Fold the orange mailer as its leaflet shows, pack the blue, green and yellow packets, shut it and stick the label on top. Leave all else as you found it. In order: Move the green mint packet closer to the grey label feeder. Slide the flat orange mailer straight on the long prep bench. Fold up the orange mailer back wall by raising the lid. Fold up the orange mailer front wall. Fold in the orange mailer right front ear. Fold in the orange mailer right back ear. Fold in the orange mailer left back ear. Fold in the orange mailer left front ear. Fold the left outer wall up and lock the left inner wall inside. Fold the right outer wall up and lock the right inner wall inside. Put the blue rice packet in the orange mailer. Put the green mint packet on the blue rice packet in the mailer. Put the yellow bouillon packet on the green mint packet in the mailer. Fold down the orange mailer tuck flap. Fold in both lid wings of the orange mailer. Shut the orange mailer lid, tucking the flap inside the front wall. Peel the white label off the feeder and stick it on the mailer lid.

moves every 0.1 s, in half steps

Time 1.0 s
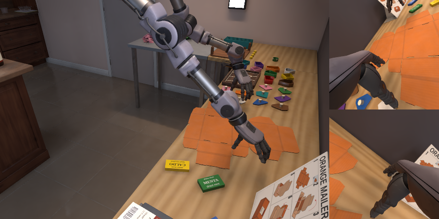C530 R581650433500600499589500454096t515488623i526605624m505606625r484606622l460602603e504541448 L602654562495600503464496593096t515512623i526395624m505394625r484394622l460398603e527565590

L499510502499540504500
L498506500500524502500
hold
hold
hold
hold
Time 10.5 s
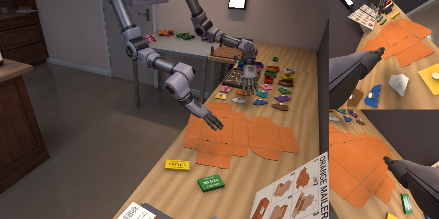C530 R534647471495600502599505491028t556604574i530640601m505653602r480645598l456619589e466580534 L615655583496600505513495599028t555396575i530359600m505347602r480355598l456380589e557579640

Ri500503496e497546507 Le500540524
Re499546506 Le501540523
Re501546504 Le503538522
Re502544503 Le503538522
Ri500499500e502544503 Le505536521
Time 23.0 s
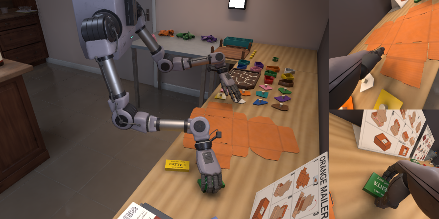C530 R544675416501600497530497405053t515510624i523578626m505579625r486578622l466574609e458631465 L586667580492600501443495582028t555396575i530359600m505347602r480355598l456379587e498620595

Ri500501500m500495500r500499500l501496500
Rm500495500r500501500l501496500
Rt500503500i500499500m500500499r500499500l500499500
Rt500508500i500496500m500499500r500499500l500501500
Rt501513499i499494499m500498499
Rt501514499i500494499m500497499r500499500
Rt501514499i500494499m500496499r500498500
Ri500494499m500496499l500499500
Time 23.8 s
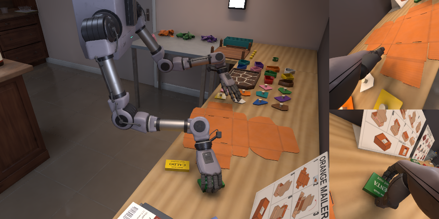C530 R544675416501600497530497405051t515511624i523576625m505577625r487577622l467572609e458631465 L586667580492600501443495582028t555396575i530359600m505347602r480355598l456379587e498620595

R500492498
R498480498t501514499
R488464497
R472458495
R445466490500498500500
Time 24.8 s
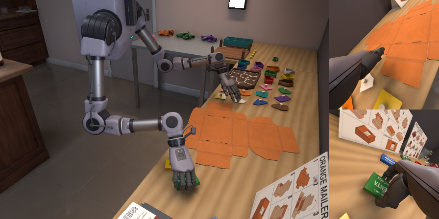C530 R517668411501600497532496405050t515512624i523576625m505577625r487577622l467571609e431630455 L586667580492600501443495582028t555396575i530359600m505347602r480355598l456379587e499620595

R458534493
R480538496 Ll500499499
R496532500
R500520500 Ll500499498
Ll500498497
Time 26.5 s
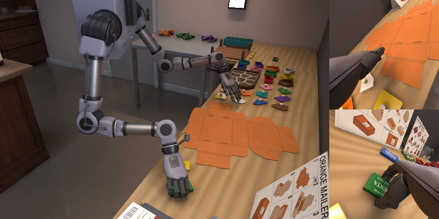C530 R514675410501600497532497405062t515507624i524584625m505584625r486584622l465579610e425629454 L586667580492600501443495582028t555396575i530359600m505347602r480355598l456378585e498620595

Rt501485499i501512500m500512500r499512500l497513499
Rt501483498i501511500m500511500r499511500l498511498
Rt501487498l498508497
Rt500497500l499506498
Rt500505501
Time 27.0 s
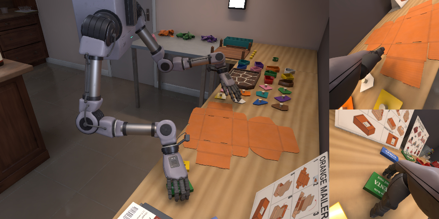C530 R514675410501600497532497405092t515489623i525597626m505597625r485597622l462594607e425629454 L586667580492600501443495582028t555396575i530359600m505347602r480355598l456378585e498620595

Rt500508502
R500498500
R500496500
R500494500t499502500
R500488500
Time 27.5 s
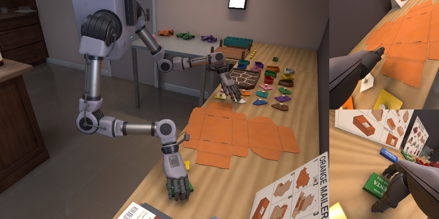C530 R514674410501600497532497405085t515497625i525597626m505597625r485597622l462595607e425629454 L586667580492600501443495582028t555396575i530359600m505347602r480355598l456378585e498620595

R500472500
R500454500
R500440498
R500434500
R500444500
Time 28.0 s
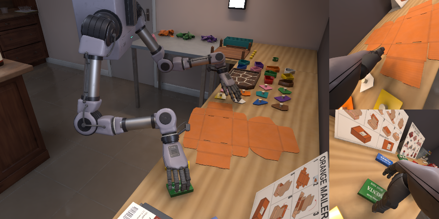C530 R514661410502600497532496405085t515497624i525597626m505597625r485597622l462595607e425628450 L586667580492600501443495582028t555396575i530359600m505347602r480355598l456378585e498620595

R502462500
R500482500
hold
hold
hold
R504502500500490500500
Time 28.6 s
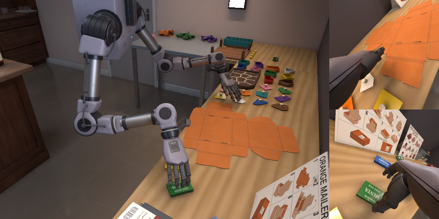C530 R513657410501600497532497405085t515497624i525597626m505597625r485597622l462595607e425627448 L586667580492600501443495582028t555396575i530359600m505347602r480355598l456378585e498620595

R508502501502478502500
R512500501502458502500
R516500502504444502500
R518502502504432502500
R520500504504430502500
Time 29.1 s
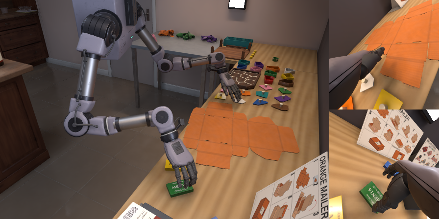C530 R517658411500600499565499424085t515497624i525597626m505597625r485597622l462595607e419621437 L586667580492600501443495582028t555396575i530359600m505347602r480355598l456378585e498620595

R520500504504428502500
R520502504506428503500
R520502502506428503500
R522500504506428503500
R522500504506428503500
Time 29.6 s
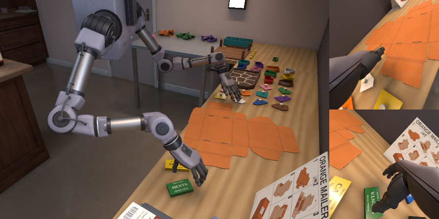C530 R521658412496600501597504477085t515497624i525597626m505597625r485597622l462595607e417606417 L586667580492600501443495582028t555396575i530359600m505347602r480355598l456378585e498620595

R522500504506428503500
R522502502506428503500
R522502504506428503500
R522502504506428503500
R522500504504428502500
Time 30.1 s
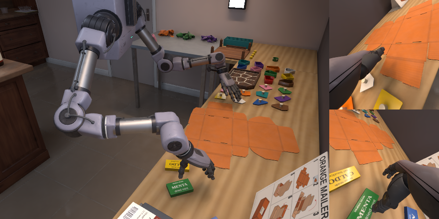C530 R527659413492600502591506540085t515497624i525597626m505597625r485597622l462595607e429601411 L586667580492600501443495582028t555396575i530359600m505347602r480355598l456378585e498620595

R522500504504432502500
R519500506504434502500
R515500506504450502500
R510500503502468500500
R504500500500484500500
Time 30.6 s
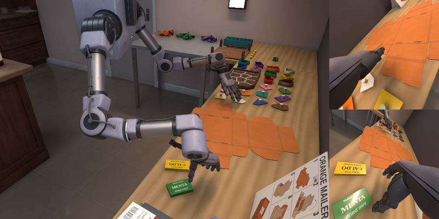C530 R531659415491600501562505578085t515497624i525597626m505597625r485597622l462595607e446608416 L586667580492600501443495582028t555396575i530359600m505347602r480355598l456378585e498620595

hold
hold
hold
Rt505502501i500503499m500501500
Rt531519500i501513496m500509500r500504499l500501500
Rt554548488i503527488m500525497r498517496l499505497
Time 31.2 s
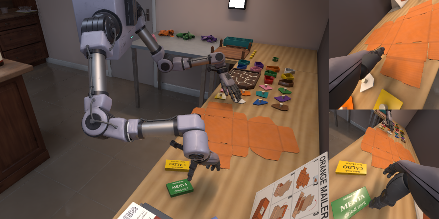C530 R531659415490600500560506580082t534506626i526605623m505602626r485599622l462595607e446608417 L586667580492600501443495582028t555396575i530359600m505347602r480355598l456378585e498620595

Rt552572469i504536479m500546484r497528491l497516490
Rt519582454i504532477m500540482r496535484l495522484
Rt488564461m500527483r497526485l495521483
Rm500512489
Ri500503497m500506494r499509491
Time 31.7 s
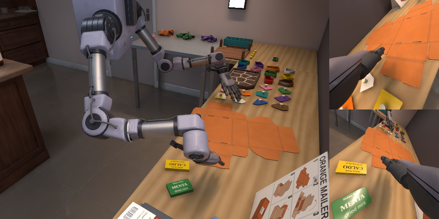C530 R531659415490600500560506580030t560601575i530642598m505651604r481639604l457617591e446608416 L586667580492600501443495582028t555396575i530359600m505347602r480355598l456378585e498620595

Rt493504498r499506493
R506504503l499503496 L500504500
R515512510 L500512500
R534522520 L498524500
R557534532l499504495 L498536502
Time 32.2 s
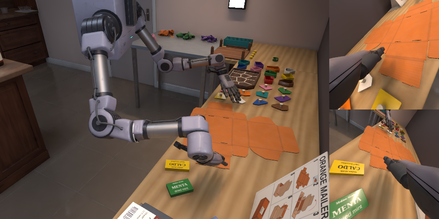C530 R535662417490600501560505580030t556604574i530643597m505653602r480644597l457618590e450611420 L586670580492600501443495582028t555396575i530359600m505347602r480355598l456378585e498620595

R572544540 L498544502
R581548547500500500500 L498544502
R578550545 L496536500
R568550540 L494528499
R549548532 L492518501
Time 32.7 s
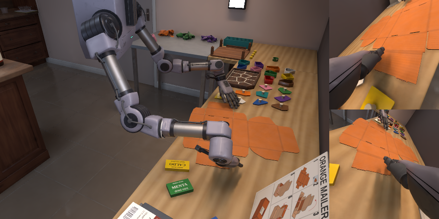C530 R554675428490599501560505579030t556604574i530643597m505653602r480644597l456620588e473616438 L585679580492600501443495582028t555396575i530359600m505347602r480355598l456378585e498621594

R522542521 L488512503
R493532513 L481506504
R469518511 L475504505
R448508512500500500500 L471504507
R434504515m500499501 L471502507
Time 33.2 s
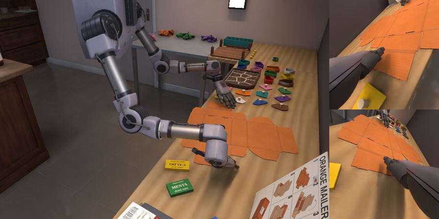C530 R549680431490600501561505579030t556604574i530643597m505655600r480644597l456620588e471619442 L580680582493600500443495582029t555396575i530358599m505345600r480355598l456378585e493623596

R423504520 L469502507502502500500m500502502
R417502521m500498502 L467502506i500498497m500502503
R417502521m500498503 L467502506
R417502521m500497503 L469502505i500498496m500503503
R417502523m500497504 L467504504i500498496m500502502
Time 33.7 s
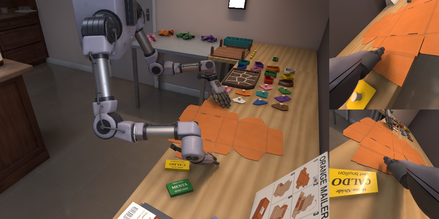C530 R530680437491600501561505579030t556604574i530643597m505655600r480644597l456620588e447624438 L573680583493600501443495582029t555396575i530358599m505346601r480355598l456378585e485627599

R417502525 L467504504502502500500i500498495m500502502
R419502523m500497504 L467502504m500503504
R427502522 L469502505i500497494
R446498516 L480496502i500499500m500504505
R469490509l500499500 L490488501i500502504m500503504
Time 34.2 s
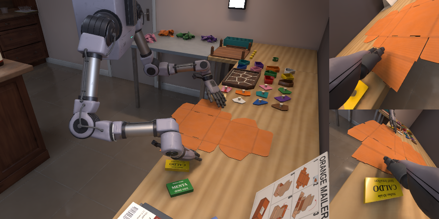C530 R513680442491600501561505579030t556604574i530643597m505654601r480644597l456620588e427621433 L566680584493600501444495582030t555396575i531355594m505346602r480355598l456378585e478629601

R496482498502500502500 L489480495500506500500i500502504
R523476488504500496500 L475474489496516498500m500502502
R553484480509502491500m500501499l499504495 L446482482490530497500m500498497
R577502472514502483500m500501498 L410500476485546494500
R596520466519502478500m500501498 L382516473481556494500m500498498
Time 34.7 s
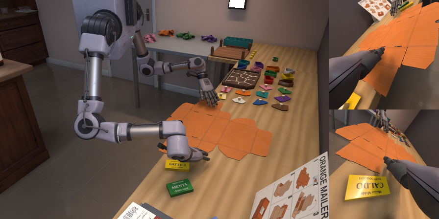C530 R525677438498600509561494579029t556604574i530643597m505652603r480644597l456620589e433619430 L552677580497600496466503594030t555396575i530357597m505346602r480355598l456378585e471630604

R607530463521504474500 L370522472477562493500
R609532462521504474500m500501499 L373522470477562493500
R603532463519504474500 L380522473479560494500m500501500
R586526467515504477500 L398520477482550496500
R561520477510502485500 L424514482486536498500
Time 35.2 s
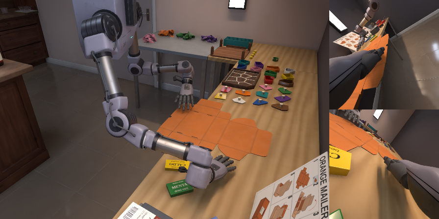C530 R550684430519595525560468574030t556604574i530643597m505654602r480644597l456620588e461618432 L523682572497598480514520597029t555396575i530357597m505347602r480355598l456378585e453631610

R534512488505502492500 L459508489492520499500
hold
L496502500498502502500
hold
hold
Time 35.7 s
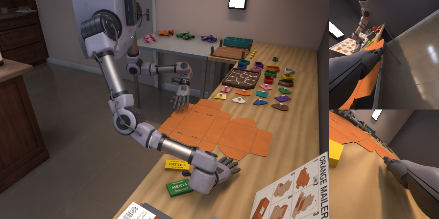C530 R553686429521594526559466573030t556604574i530643597m505654602r480644597l456620588e468616433 L519682571495597478520523595029t555396575i530357597m505347602r480355598l456378585e451631609

R502502498 L500504498
R506506499500498500500 L498508496
R508510503 L498518496
R508512505 L500528496
R503514506 L500534498
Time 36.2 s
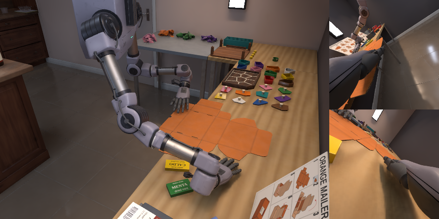C530 R555688429521594527559466573030t556604574i530643597m505654602r480644597l456620588e471615434 L519687571495597478520523595029t555396575i530357597m505347601r480355598l456378585e451632608

R503512506 L498536498
R506506515 L498532500m500501502
R515502528 L498528500m500500501
R525500549 L500516500
R533500568 L500508502
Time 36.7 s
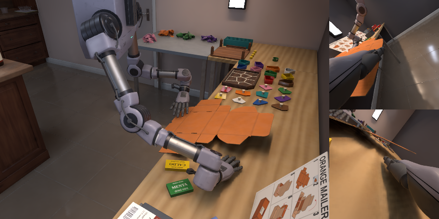C530 R559689437521594527559466573030t556604574i530643597m505654602r480644597l456620588e473616438 L519693570495597477520523595030t555396575i530357597m505346602r480354596l456378585e452632605

R539500581
R541500583l500499500 Lr500502502
R540496577 L500498500
R533496566 L502492498500498500500
R521498545l499504495 L504480498500496500500r500502502
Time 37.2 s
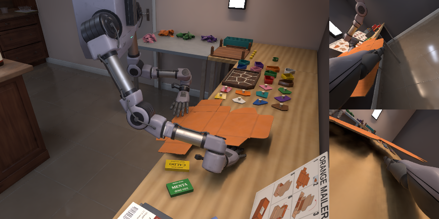C530 R568688455521594527559466573030t556604574i530643597m505654602r480644597l457617591e477620449 L519692570495597477519523595030t555396575i530357597m505346602r480355597l456378585e452632606

R512498523 L508466497500494500500
R505498507 L515456492498490502500
L522454480496486504500r500499500
L537464460495476510500r500499499
L547478439493468513500
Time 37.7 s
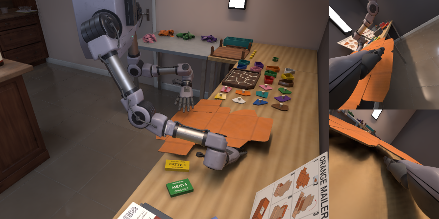C530 R569688458521594527559466573030t556604574i530643597m505654602r480644597l456620588e477620451 L525682565495596474505526596030t555396575i530357597m505346602r480356599l456378585e452632606

L554492426492462515500r500499498
L552504429493464513500r500498497
L538518448495474511500
L519528470495484506500
L507536489
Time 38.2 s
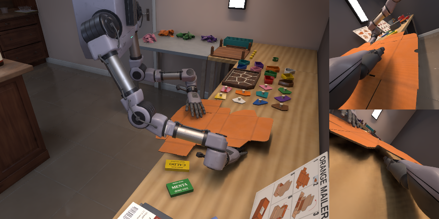C530 R569688457521594526559466573030t556604574i530643597m505654602r480644597l456620588e477620451 L535685551492594467480531593030t555396575i530357597m505346602r480357600l456378585e458634593

L500538496
Ri500497502 L500532500
L498524500r500499499
Ri500499500 L498518500r500501500
Ri500502497 L496514500506500505500m500502502r500501500
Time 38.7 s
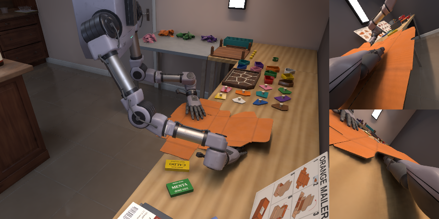C530 R569688457521594527559466573028t556604574i530641599m505654602r480644597l456620588e478620451 L535690551495593465480534592031t555396575i530356597m505344599r480352593l455376583e458633593

Ri500504496 Lm500503503r500501500
Lr500502502
Lm500504504r500503503l501503504
Li500501500r500504504
Ll501504505
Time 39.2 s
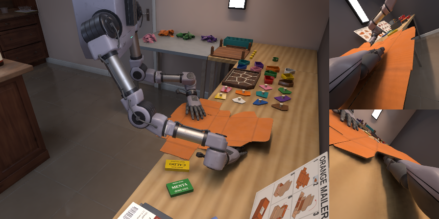C530 R569688457521594526559466573030t556604574i530644596m505654602r480644597l456620588e478620451 L535690551495593465480534592030t555396575i530357597m505345599r480353593l455376583e458634593

R502496502500498500500 Li500500499r501505505l501505505
R505492511 Li500501500r501505506l501505506
R513486524500494500500 Li500500501m500504505r501505506l501505506
R519478542500492500500i500500501 Lm500504505r501505507
R524472553498488502500l500499500 Ll501505506
